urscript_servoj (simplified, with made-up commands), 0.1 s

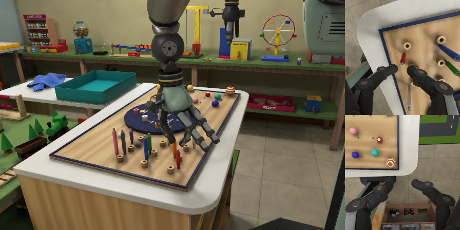R joints 141 67 -134 126 -83 17 -132, 409 -362 251, 0 0 -100, 9 -100 0, 31, tips 0 -25 145, 23 102 129, 0 23 146, -23 102 129. L joints 109 59 -128 122 -71 1 -47, 398 320 100, -8 3 -100, 96 -28 -9, 15, tips 0 17 145, 23 -103 129, 0 -16 147, -23 -103 129. Torso joints 760. Base. Camera 162 891 435, 36 -84 -40, -92 -38 -3
right: servoj([2.4594, 1.1650, -2.3366, 2.1985, -1.4438, 0.2951, -2.3066])
right: rq_move(192)
right: set_thumb([0.000, -0.025, 0.145])
right: set_index([0.023, 0.102, 0.129])
right: set_middle([0.000, 0.023, 0.146])
right: set_ring([-0.023, 0.102, 0.129])
left: servoj([1.9067, 1.0283, -2.2304, 2.1329, -1.2317, 0.0090, -0.8151])
left: rq_move(225)
left: set_thumb([0.000, 0.017, 0.145])
left: set_index([0.023, -0.103, 0.129])
left: set_middle([0.000, -0.016, 0.147])
left: set_ring([-0.023, -0.103, 0.129])
set_torso([0.760])
set_base([0.000, 0.000, 0.0000])

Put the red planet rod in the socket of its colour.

right: rq_move(193)
right: set_thumb([0.000, -0.025, 0.144])
left: servoj([1.8956, 1.0303, -2.2336, 2.1321, -1.2239, -0.0022, -0.8177])
left: set_index([0.023, -0.103, 0.128])
left: set_ring([-0.023, -0.103, 0.128])
set_base([0.000, 0.000, -0.0003])
